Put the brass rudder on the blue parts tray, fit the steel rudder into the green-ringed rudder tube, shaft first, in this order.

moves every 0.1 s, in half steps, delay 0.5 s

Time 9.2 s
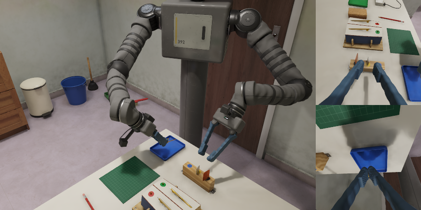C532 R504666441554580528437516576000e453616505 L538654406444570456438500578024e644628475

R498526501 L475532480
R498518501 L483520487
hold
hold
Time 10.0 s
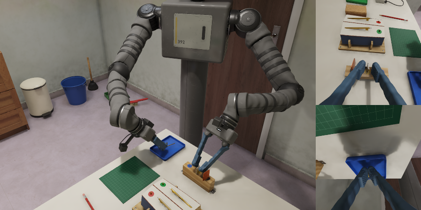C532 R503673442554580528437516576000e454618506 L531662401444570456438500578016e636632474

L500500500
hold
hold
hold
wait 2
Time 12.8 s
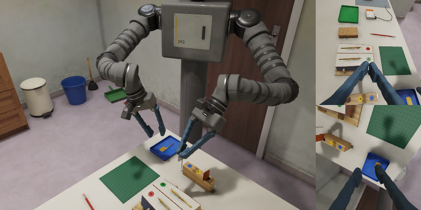C532 R496647431534594497409534522034e441607507 L510639389440571463447500585000e614618457

R489464476465470508500e481506515 L498516497
R489464476465470508500
R487464477465470508500
R487464477465472508500
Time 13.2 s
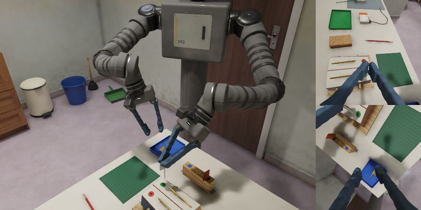C532 R494642428531594486405532502034e438605508 L500641384438570466452500588000e604617455

R488464479467474507500
R492470482473480506500
R492478486481484504500
R497486490
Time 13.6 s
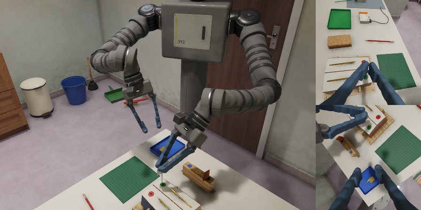C532 R493636424531591472405526480034e435606511 L499644383438570466452500588000e602619456

hold
hold
R500500500498500501500
hold
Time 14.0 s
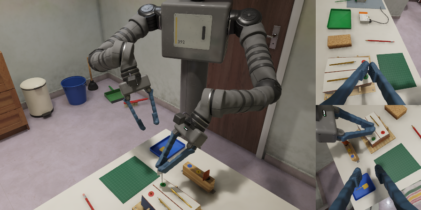C532 R490630420532586459409516461034e431606514 L499644383438570466452500588000e602619456

hold
hold
hold
L504502502
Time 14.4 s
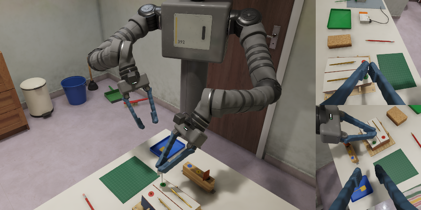C532 R490628419533585458410514458034e431606514 L499644383438570466452500588000e602619456

L505506502
L505510502
L503512501
L500514500
L500514500
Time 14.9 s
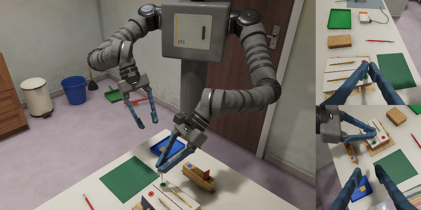C532 R490628419532584457410513458034e431606514 L499644383438570466452500588000e602619456

L500516500
L500516500
L500516500
L500516500
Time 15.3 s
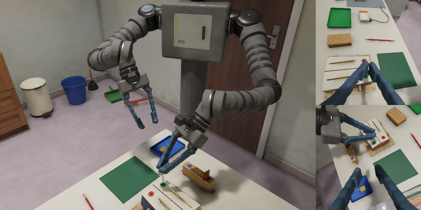C532 R490628419532584457410513458034e431606514 L499646383438570466452500588000e603620457

L500516500
L500516500
L500516500
L500516500
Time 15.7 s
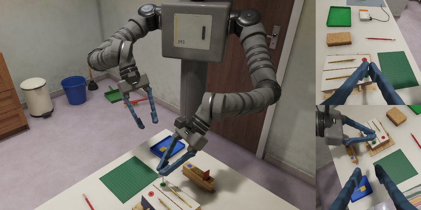C532 R490628419532584457410513458034e431606514 L499648383438570466452500588000e603621457

L502516499
L502516499
L502516499
L502516499499500498500
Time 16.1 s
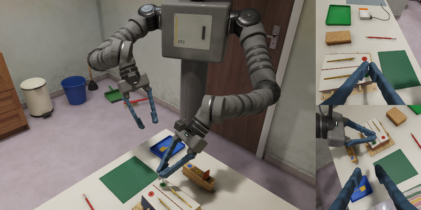C532 R490628419532584457410513458034e431606514 L499651383438570466452500588000e603622458

L502516499
L500516500
L502518499
L502514499
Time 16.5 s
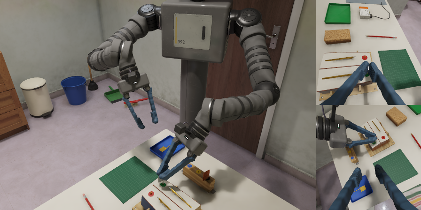C532 R490628419532584457410513458034e431606514 L499654383437570466452500588000e603623459

hold
hold
L502504499
L502502499500500500514
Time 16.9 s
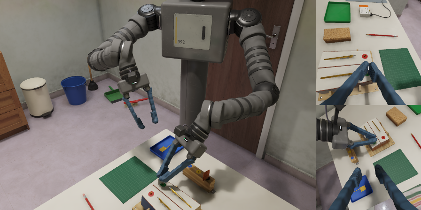C532 R490628419532584457410513458034e431606514 L499656383438570465452501588000e603624459

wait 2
L499500498
L500494500
L507484505
L518470511
L528450516
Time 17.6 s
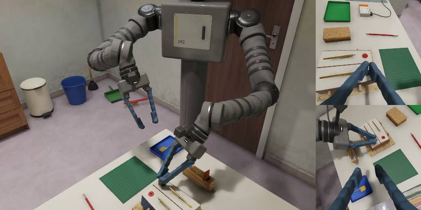C532 R490628419532584457410513458034e431606514 L499657383438570465452501588015e603624459

L534434520
L540414521
L543402524e545466486
L537410520
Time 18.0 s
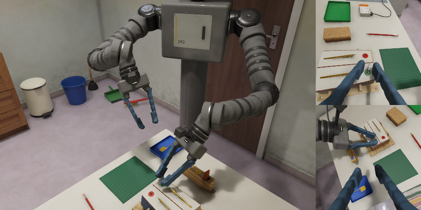C532 R490628419532584457410513458034e431606514 L500656383438570465452501588020e603624459

L528428516502502499500
L517458509
hold
hold
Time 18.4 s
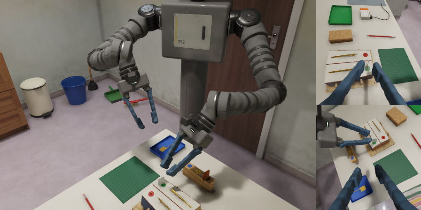C532 R490628419533584457410513458034e431606514 L505646386438570465452501588020e610621458

hold
hold
hold
hold
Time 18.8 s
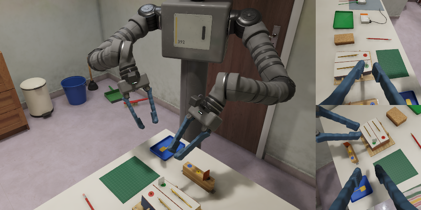C532 R490628419533584457410513458034e431606514 L510634389438570466452501588020e615616456

hold
hold
hold
hold
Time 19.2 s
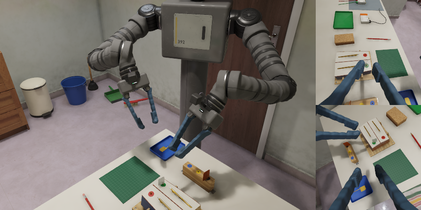C532 R490628419532584457410513458034e431606514 L510633389438570466452500588020e615616456

hold
hold
hold
hold
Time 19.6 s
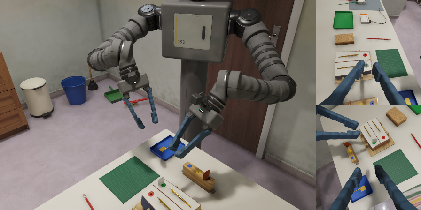C532 R490628419532584457410513458034e431606514 L510633389438570466452500588020e615616456

done
